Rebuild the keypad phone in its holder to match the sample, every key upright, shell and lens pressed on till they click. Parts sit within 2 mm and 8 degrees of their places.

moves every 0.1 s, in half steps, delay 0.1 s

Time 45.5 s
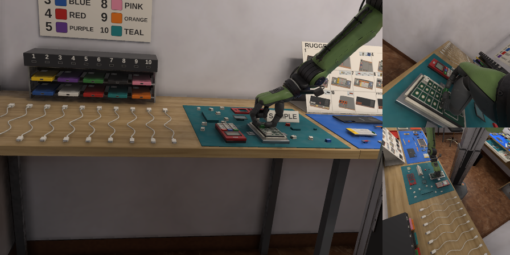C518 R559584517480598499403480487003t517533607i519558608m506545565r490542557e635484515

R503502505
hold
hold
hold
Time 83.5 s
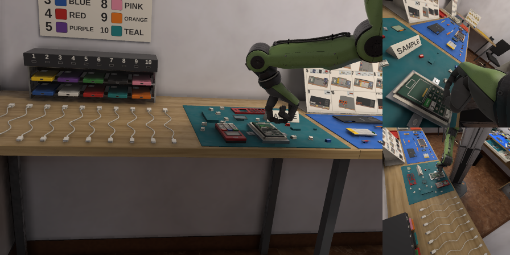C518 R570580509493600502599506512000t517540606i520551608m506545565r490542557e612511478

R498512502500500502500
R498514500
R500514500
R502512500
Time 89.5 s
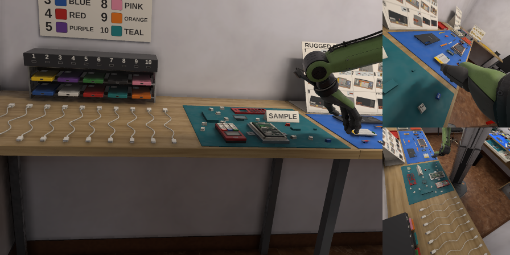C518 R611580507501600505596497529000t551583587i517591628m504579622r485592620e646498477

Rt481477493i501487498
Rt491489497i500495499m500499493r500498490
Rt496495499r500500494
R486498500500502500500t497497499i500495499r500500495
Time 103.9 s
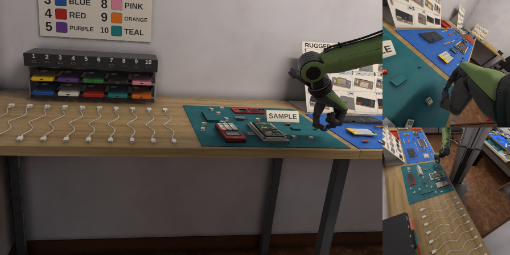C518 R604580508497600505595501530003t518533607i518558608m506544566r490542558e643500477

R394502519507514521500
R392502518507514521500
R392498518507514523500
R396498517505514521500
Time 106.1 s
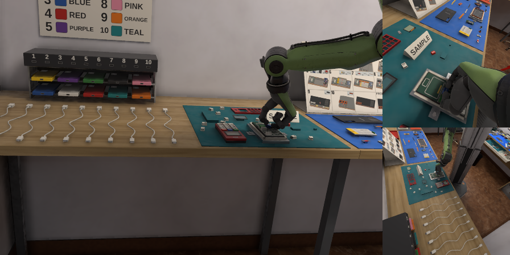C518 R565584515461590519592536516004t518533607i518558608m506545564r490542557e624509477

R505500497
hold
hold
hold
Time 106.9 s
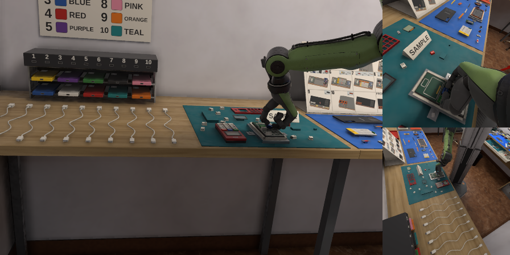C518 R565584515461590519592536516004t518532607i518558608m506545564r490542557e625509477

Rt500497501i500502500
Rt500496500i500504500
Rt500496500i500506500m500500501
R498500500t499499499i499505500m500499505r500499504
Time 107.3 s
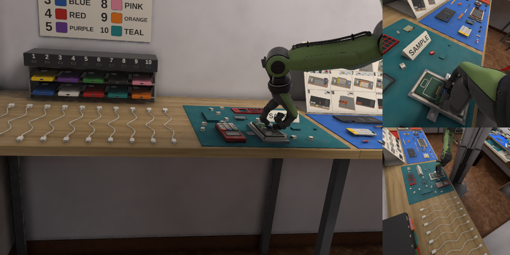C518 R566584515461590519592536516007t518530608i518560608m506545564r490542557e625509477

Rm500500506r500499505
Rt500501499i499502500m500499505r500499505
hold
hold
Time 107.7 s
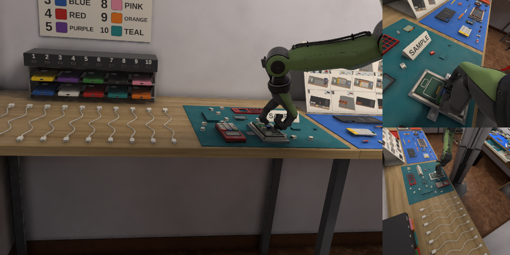C518 R565584515461590519592536516010t517529607i518564607m506544570r490541562e625509477

hold
Ri500502501
R500502500
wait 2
R500478500t500499500i499503501m500500502r500499502
R500458500502500498500i499504501m500500503
R500454498502500498500i500501500r500499502
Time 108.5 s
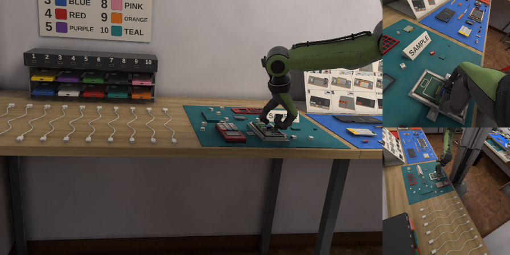C518 R566583515461590519592536516011t518529606i518566608m506543571r490541563e625508477

R500464498502500498500r500500502
R500478500i500498499m500500501
Ri500499500
Ri500499500
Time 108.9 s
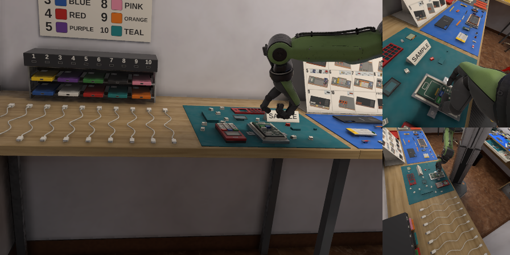C518 R566575514462590521592535516012t518528606i517567608m506543574r490540566e627507478

hold
B500500501
B502500507
B506500520
R498500500 B510500535
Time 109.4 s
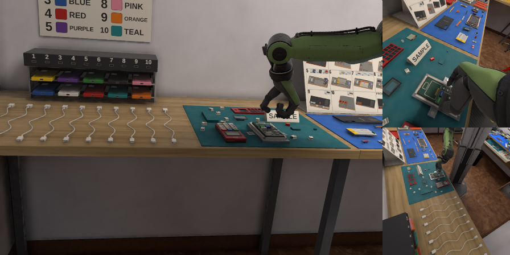C518 R565575514462590520592535517012t518528606i517566608m506543574r490540566e627507478

B513501550
R494500499 B516501561
B519501569
R498500498500498500500 B520502575
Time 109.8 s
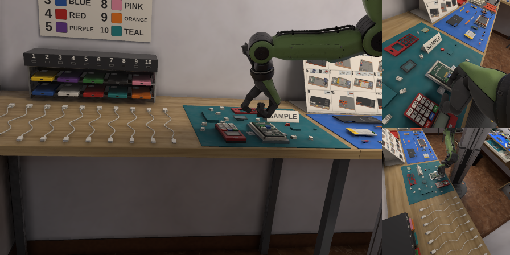C518 R547575510460590515589535529012t518528606i517566608m506543574r490540566e613507482

B521502579
B521502578
B521502574
B519502568
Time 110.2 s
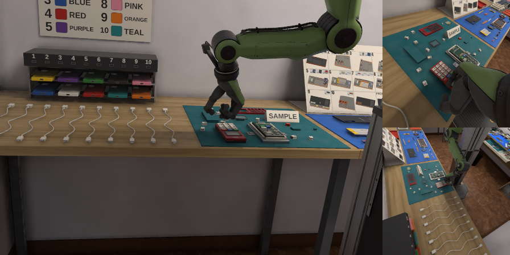C518 R518575497458590505580535548012t518528606i517566608m506543574r490540566e589508484

B516501558
B513501547
R504498501 B510501533
R504500503 B505501518
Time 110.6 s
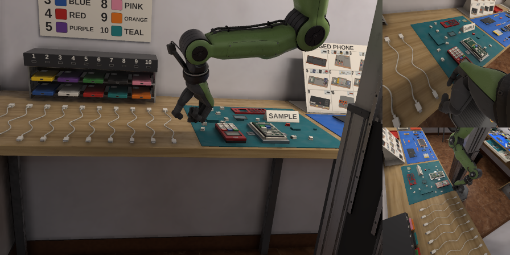C518 R497575483457590498571535561012t518528606i517566608m506543574r490540566e569508483

hold
R504500503500502502500
hold
R500500498500500500500
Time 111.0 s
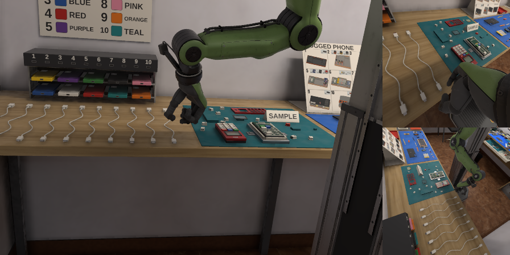C518 R494575480457590497569535563012t518528606i517566608m506543574r490540566e566507482

R498500498
hold
hold
hold
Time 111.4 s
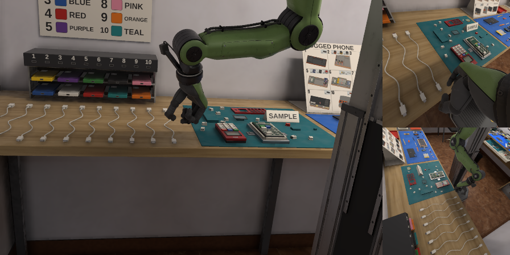C518 R494575480457590497569535563012t518528606i517566608m506543574r490540566e566507482

R507500521504488501500 B500500500
R512500542508476499500
R516498555510470500500
R515498561510466498500
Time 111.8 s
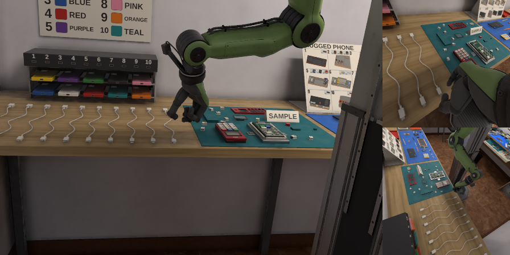C518 R496575485458590496563533570012t518528606i517566608m506543574r490540566e568505486

R517500563510464498500
R519502565511466496500
R519500565511466496500
R519500565511464494500
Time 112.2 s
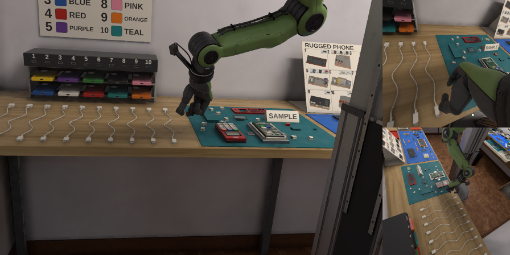C518 R500575498461592493544526586012t518528606i517566608m506543574r490540566e573498498

R521498566511464494500
R521498566511466492500
R519500565511466492500
R517500565509466491500
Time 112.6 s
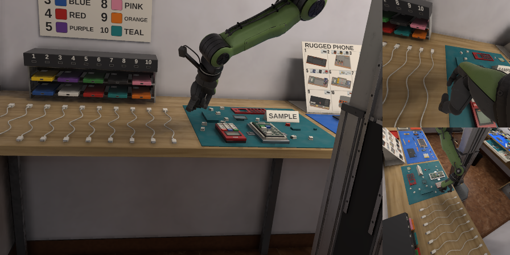C518 R504576512468594491520516597012t518528606i517566608m506543574r490540566e575488508

R515498565509466491500
R515496565510466489500
R515498565510464489500
R515500565508464489500
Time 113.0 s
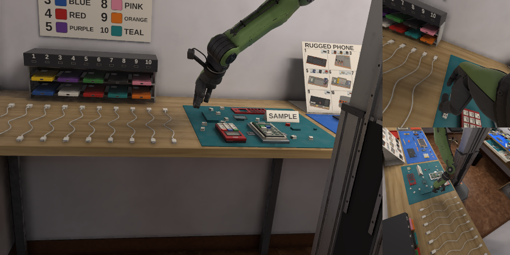C518 R508576526477597491496508600012t518528606i517566608m506543574r490540566e574478517

R516500567508466489500
R518500571508466489500
R521500578506466489500
R526500585506466489500
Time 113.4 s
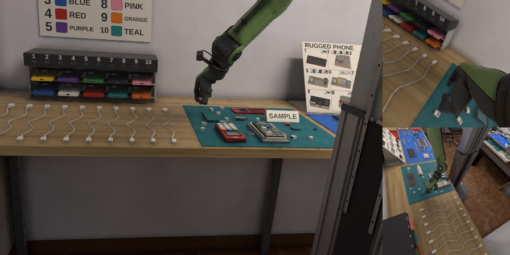C518 R513576541488599492470505595012t518528606i517566608m506543574r490540566e572470523

R531502594506466489500
R536502596505466491500
R536502596505470493500
R535502592507476497500
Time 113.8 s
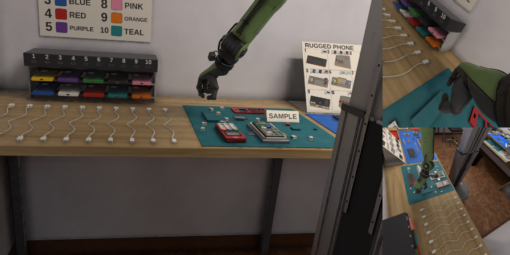C518 R520576561498600493447505585012t518528606i517566608m506543574r490540566e569465526

R528502573506486499500
R519502549506494501500
R508502526504498501500
hold
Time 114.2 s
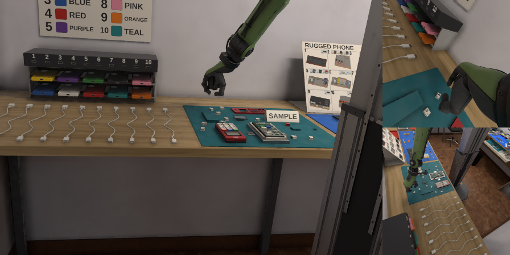C518 R526576577500600497437502577012t518528606i517566608m506543574r490540566e568470524

hold
hold
hold
R500502500
R500510500e500512500
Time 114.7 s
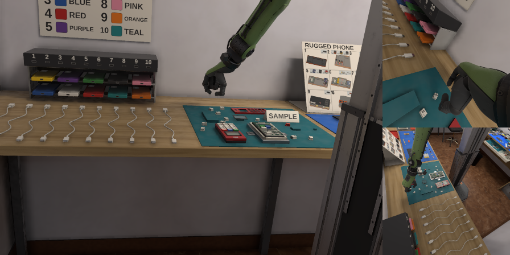C518 R526577578500600498437502577012t518528606i517566608m506543574r490540566e568470524

R500526500e500526500
R500538500e500538502
R498540502e500540500
R498530502e500530500
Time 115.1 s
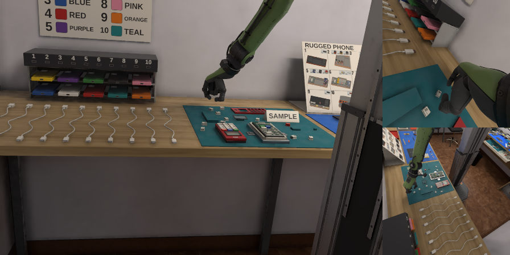C518 R526583578500600498437502578012t518528606i517566608m506543574r490540566e568476524

hold
hold
hold
hold
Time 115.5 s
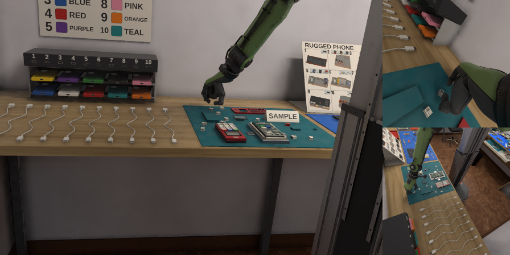C518 R526586579500600498437502577012t518528606i517566608m506543574r490540566e567479524

hold
hold
hold
hold
R499514496502500502500
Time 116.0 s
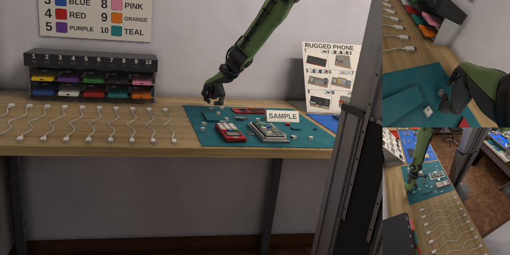C518 R526586578500600498437502577012t518528606i517566608m506543574r490540566e567480524

R495526493
R495524495502498502500
R496516499502498502500
hold
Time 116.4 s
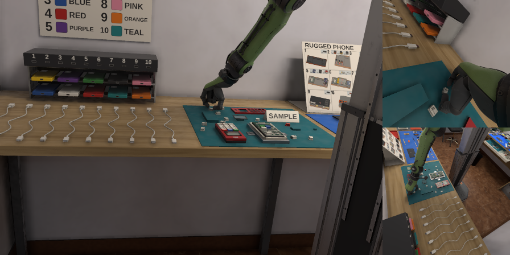C518 R525590578499600499436500577012t518528606i517566608m506543574r490540566e567485521

hold
R500500500
hold
Rt500504500i501496500
Rt500505500i501495500
Ri501495500
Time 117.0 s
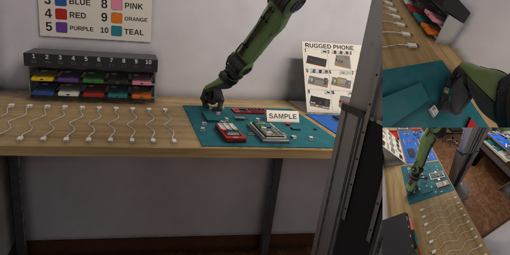C518 R525591578498600499436499577011t518528606i518566608m506543574r490540566e566486520

Ri500495500
Ri500495500
Rt500501500i500495500
Rt500499499i500499499
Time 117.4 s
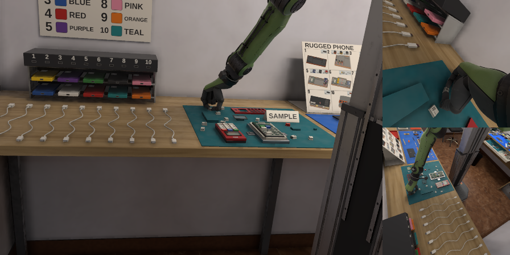C518 R525591578498600499436499577003t518532607i518559609m506543574r490540566e566486520

Rt500502498i500497497m500500498r500500498
Rm500500497r500500497
Rt501504499i501496499m500500497
Rt500503499m500500497r500500497
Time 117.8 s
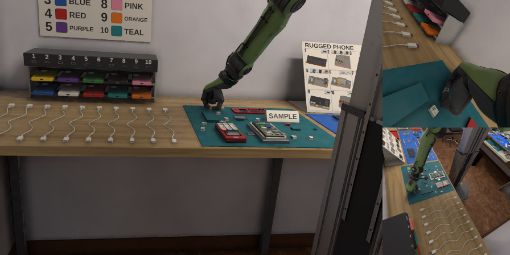C518 R525591578498600499436499577003t518533606i518559608m506543572r490540564e566486520

Ri501495498m500500497r500500497
Rm500500497
R500498500m500500497r500501497
R500490498500494498500
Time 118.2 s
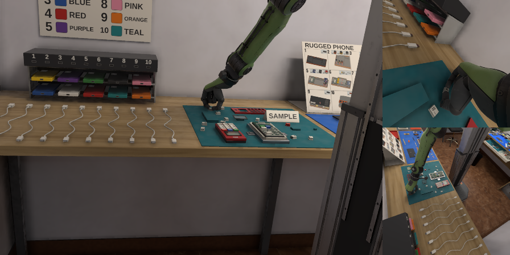C518 R525591578498600499436499577003t518533606i518559608m507543568r490540561e566486520

R497480493498484498500m500500497r500501498
R493478479497474495500
R487482464495468495500m500501498r500501498
R485488453495466495500
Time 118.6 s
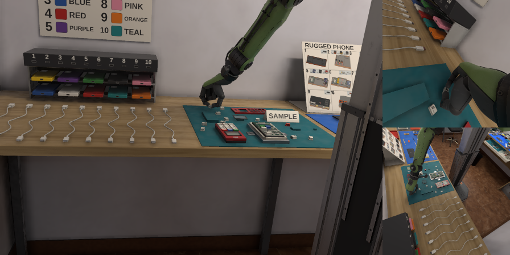C518 R524587575501600498426503567003t518533606i518559608m507543565r490542558e567482523

R481492451497464495500
R480494446497464495500
R476494442498464498500
R475494440498464498500
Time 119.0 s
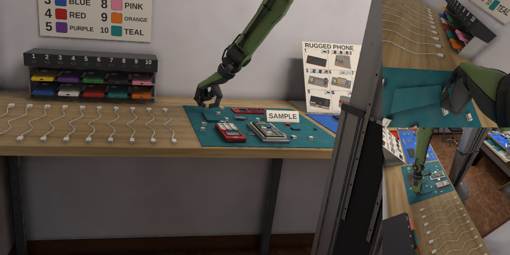C518 R520586564506600496411507545003t518533606i518559608m506544564r490542557e568476525

R475494438500464498500
R473494437500464500500
R475492438500464502500
R476490434500464502500
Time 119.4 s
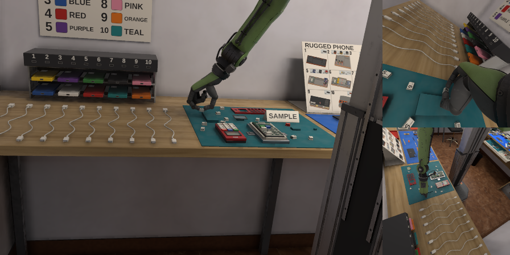C518 R514585551507600498402507520003t518533606i518559608m506544564r490542557e568473527

R474490429501464504500
R475490425501466504500
R477490422501466506500
R477488414501464508500
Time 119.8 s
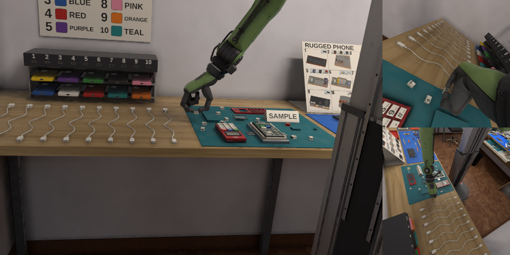C518 R508583536505600501400505494003t518533606i518559608m506544564r490542557e567472528

R475488407502466510500
R474488403504470513500
R476488401504472515500
R478486402504478515500
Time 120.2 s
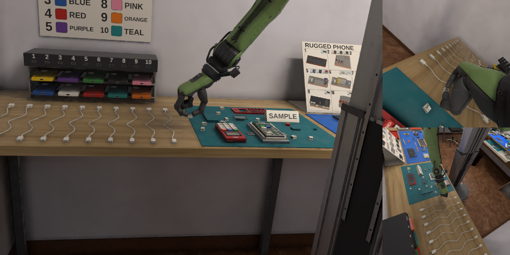C518 R502580516496600504405498469003t518533606i518559608m506544564r490542557e569473527

R476486403504484515500
R474486403502490516500
R474486405500494516500
R477488422500498512500
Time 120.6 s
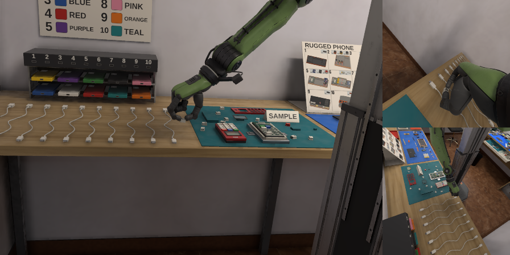C518 R496577492483598505410487459003t518533606i518559608m506544564r490542557e576483519

R484490447499500508500
R492496473
R499500492500500502500
hold
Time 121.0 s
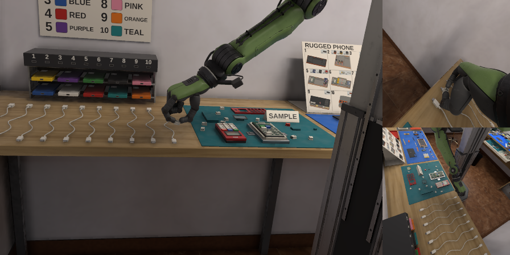C518 R493576485479598505410483459003t518533606i518559608m506544564r490542557e578488515

hold
hold
hold
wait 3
B496500497
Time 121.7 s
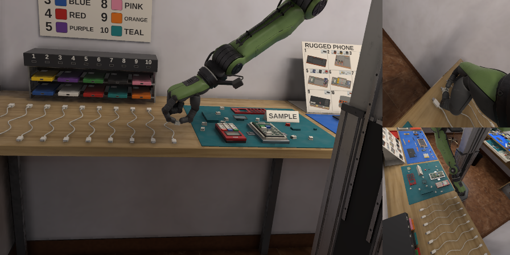C518 R493576485479598505411483459003t518533606i518559608m506544564r490542557e578488515

B486500488
B471501474
R508496503 B458501462
R512496504 B448502455
